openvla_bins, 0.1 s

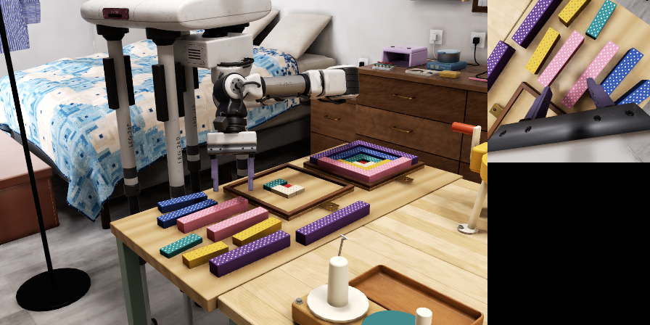R -24 53 1170, 3 100 -8, -100 3 3, 67. Camera 1391, -4 -94 -35

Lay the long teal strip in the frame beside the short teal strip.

120 132 119 129 141 133 156
